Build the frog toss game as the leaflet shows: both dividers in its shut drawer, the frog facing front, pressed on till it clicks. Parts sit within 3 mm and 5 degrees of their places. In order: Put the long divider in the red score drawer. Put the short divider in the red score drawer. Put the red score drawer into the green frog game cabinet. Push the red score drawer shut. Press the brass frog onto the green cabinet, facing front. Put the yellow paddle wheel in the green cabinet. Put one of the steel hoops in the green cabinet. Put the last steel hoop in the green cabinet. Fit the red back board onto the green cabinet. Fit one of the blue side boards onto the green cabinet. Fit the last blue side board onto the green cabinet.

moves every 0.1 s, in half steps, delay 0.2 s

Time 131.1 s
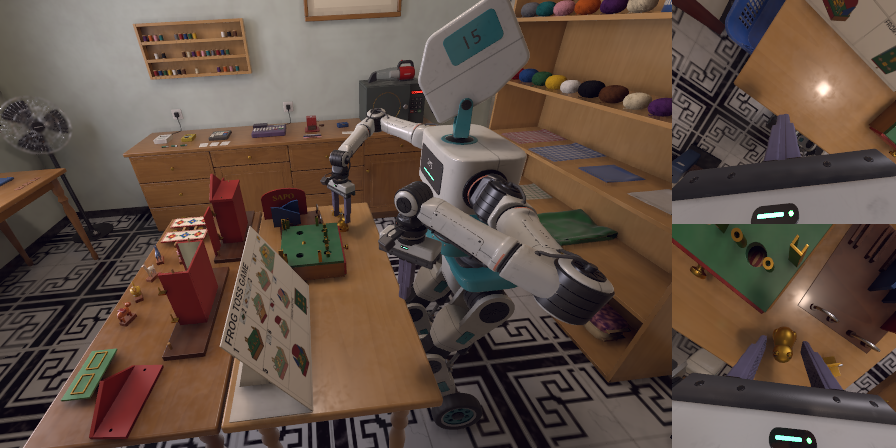C533 R500683538500600500440500580064e541594598 L537647390500600500421500561000e591597340

R500508500500500500460
hold
hold
R500500500500500500460
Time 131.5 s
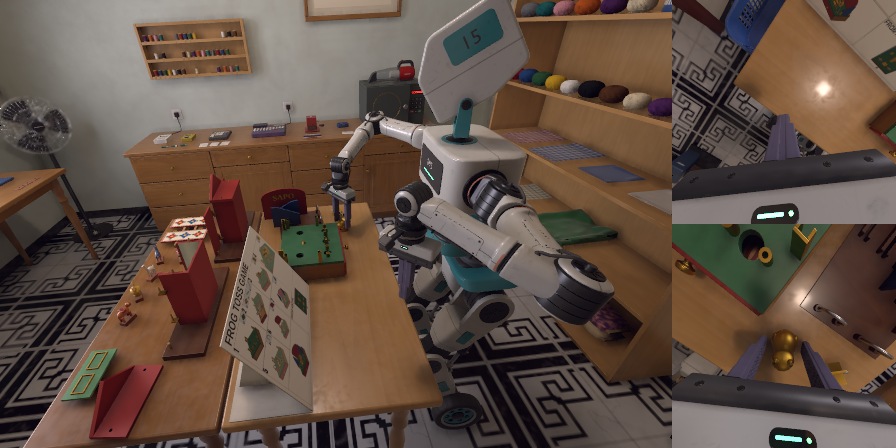C533 R500686538500600500440500580061e541596597 L537647390500600500421500561000e591597340

R500500500500500500490
R500500500500500500490
R500500500500500500490
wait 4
R500476500
R500450500
R497426496
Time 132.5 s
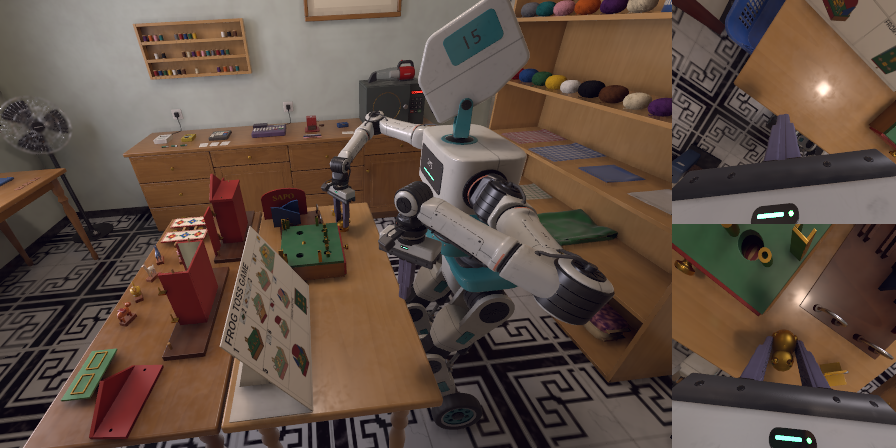C533 R500686538500600500440500580043e541595597 L537647390500600500421500561000e591597340

R496416491500502500500
R485418481500506500500
R474424467500510500500e476462472
R456432444500518500500e455460448
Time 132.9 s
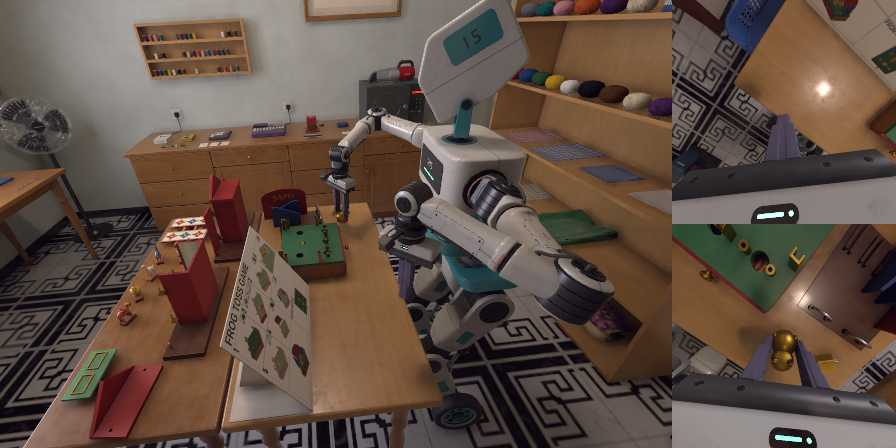C533 R499670537500600500441500581043e542590597 L537647390500600500421500561000e591597340

R441440426500524500500e440464427
R431450414500528500500
R430456409502528501500
R428460408499530502500
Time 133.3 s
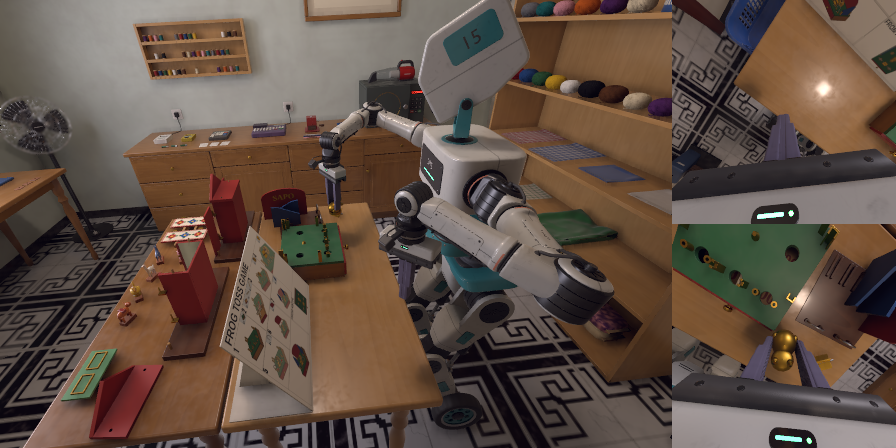C533 R489656524501600500454500589043e530582582 L537648390500600500421500561000e590597340

R428462408499530502500
R426466407499530502500
R431474411501528503500 L500500500
R442502428501522503500
